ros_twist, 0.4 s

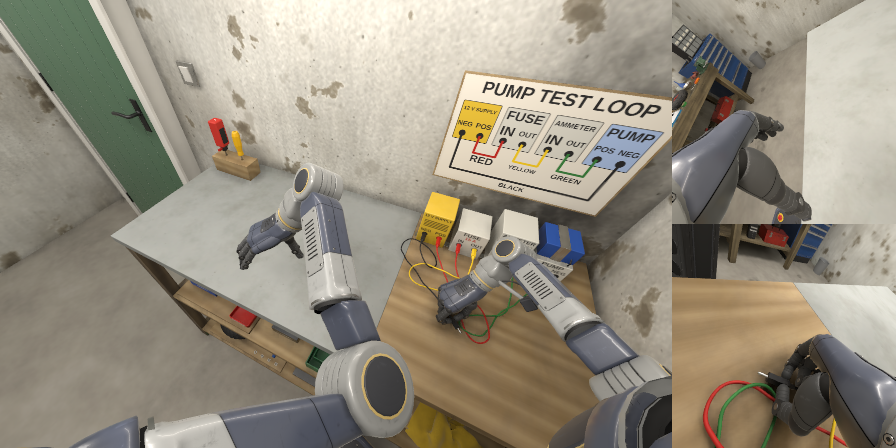R 401 -331 -2, -14 -3 -99, -13 99 -1, 1, tips 17 34 106, 19 57 108, 6 44 67, -10 40 59, -21 40 54. L 499 113 196, 0 -1 -100, -3 -100 1, 96, tips 15 12 123, 21 -106 124, 4 -106 125, -13 -107 122, -28 -104 102. Base. Camera 114 -7 686, 70 -4 -72, -6 -100 0

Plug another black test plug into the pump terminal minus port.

right_twist: {linear: {x: 0.019, y: -0.007, z: 0.123}, angular: {x: -0.07, y: 0.01, z: -0.64}}
right_gripper: {position: 0.000}
right_thumb: {thumb_x: 0.002, thumb_y: 0.009, thumb_z: -0.007}
right_index: {index_x: 0.004, index_y: -0.008, index_z: -0.008}
right_middle: {middle_x: 0.000, middle_y: 0.002, middle_z: -0.007}
right_ring: {ring_x: 0.000, ring_y: 0.004, ring_z: -0.003}
right_little: {little_x: -0.002, little_y: 0.000, little_z: -0.004}
left_twist: {linear: {x: 0.000, y: 0.000, z: 0.000}, angular: {x: 0.00, y: 0.00, z: 0.00}}
left_gripper: {position: 0.096}
left_thumb: {thumb_x: 0.000, thumb_y: 0.000, thumb_z: 0.000}
left_index: {index_x: 0.000, index_y: 0.000, index_z: 0.000}
left_middle: {middle_x: 0.000, middle_y: 0.000, middle_z: 0.000}
left_ring: {ring_x: 0.000, ring_y: 0.000, ring_z: 0.000}
left_little: {little_x: 0.000, little_y: 0.000, little_z: 0.000}
cmd_vel: {linear: {x: 0.000, y: 0.000}, angular: {z: 0.000}}
